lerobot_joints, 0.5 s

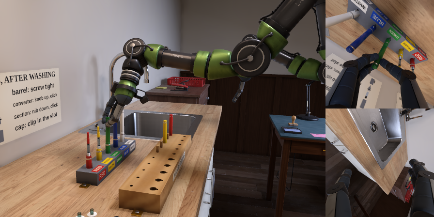R joints 20 -22 137 0 -109 2, 392 -339 202, 67 -27 -70, 64 -27 72, 126, tips 0 -75 146, 12 74 147, -12 74 147. L joints -3 29 68 -32 -94 -47, 713 246 141, 49 0 -87, -49 82 -28, 0, tips 0 7 144, 12 -10 146, -12 -9 147. Torso joints 830. Base. Camera 307 1034 365, 27 -94 -20, -96 -28 2
{"right_j1.pos": 20.3, "right_j2.pos": -22.2, "right_j3.pos": 136.7, "right_j4.pos": 0.1, "right_j5.pos": -108.6, "right_j6.pos": 1.9, "right_grip.pos": 100, "right_thumb_x.pos": 0.0, "right_thumb_y.pos": -74.9, "right_thumb_z.pos": 145.6, "right_index_x.pos": 11.5, "right_index_y.pos": 73.7, "right_index_z.pos": 146.7, "right_middle_x.pos": -11.5, "right_middle_y.pos": 73.7, "right_middle_z.pos": 146.7, "left_j1.pos": -3.3, "left_j2.pos": 28.7, "left_j3.pos": 68.4, "left_j4.pos": -31.9, "left_j5.pos": -94.4, "left_j6.pos": -46.9, "left_grip.pos": 0, "left_thumb_x.pos": 0.0, "left_thumb_y.pos": 7.4, "left_thumb_z.pos": 143.8, "left_index_x.pos": 11.5, "left_index_y.pos": -10.3, "left_index_z.pos": 146.2, "left_middle_x.pos": -11.5, "left_middle_y.pos": -9.3, "left_middle_z.pos": 147.1, "t1.pos": 829.9, "forward.pos": 0.0, "left.pos": 0.0, "turn_left.pos": 0.0}

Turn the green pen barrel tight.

{"right_j1.pos": 20.3, "right_j2.pos": -22.0, "right_j3.pos": 136.6, "right_j4.pos": 0.1, "right_j5.pos": -108.6, "right_j6.pos": 1.9, "right_grip.pos": 100, "right_thumb_x.pos": 0.0, "right_thumb_y.pos": -74.8, "right_thumb_z.pos": 145.6, "right_index_x.pos": 11.5, "right_index_y.pos": 73.6, "right_index_z.pos": 146.8, "right_middle_x.pos": -11.5, "right_middle_y.pos": 73.6, "right_middle_z.pos": 146.8, "left_j1.pos": 8.9, "left_j2.pos": 29.8, "left_j3.pos": 66.5, "left_j4.pos": 0.3, "left_j5.pos": -63.2, "left_j6.pos": -130.3, "left_grip.pos": 0, "left_thumb_x.pos": 0.0, "left_thumb_y.pos": -6.0, "left_thumb_z.pos": 137.4, "left_index_x.pos": 11.5, "left_index_y.pos": 5.9, "left_index_z.pos": 139.2, "left_middle_x.pos": -11.5, "left_middle_y.pos": 1.7, "left_middle_z.pos": 141.7, "t1.pos": 829.9, "forward.pos": 0.1, "left.pos": -0.1, "turn_left.pos": 0.0}
